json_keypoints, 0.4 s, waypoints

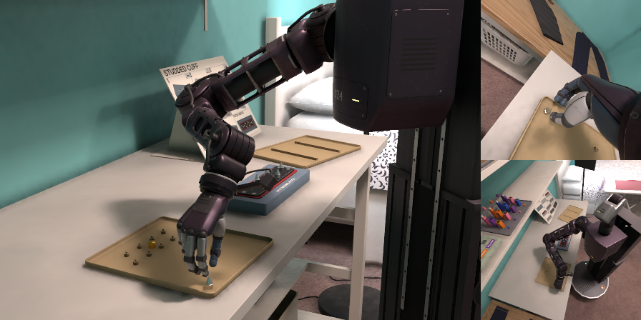R 393 44 45, 0 0 -100, 77 63 0, 20, tips 12 23 104, 20 55 106, 5 56 105, -9 33 55, -18 32 50. Base. Camera 625 892 475, -31 -91 -27, -95 32 0
{"arm": {"points": [392.8, 43.9, 165.5, 377.2, 31.3, 45.5, 408.2, 56.6, 45.4], "thumb": [12.4, 23.0, 104.2], "index": [20.1, 55.4, 105.6], "middle": [5.4, 55.9, 105.2], "ring": [-8.6, 33.5, 55.2], "little": [-18.0, 32.5, 50.1]}, "base": [0.0, 0.0, 0.000]}

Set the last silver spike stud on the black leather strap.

{"arm": {"points": [390.7, 45.5, 137.4, 374.9, 32.1, 17.5, 406.0, 57.5, 17.2], "thumb": [12.6, 23.7, 104.2], "index": [20.1, 55.0, 105.6], "middle": [5.4, 55.2, 105.2], "ring": [-8.6, 33.5, 55.1], "little": [-17.8, 32.4, 50.2]}}
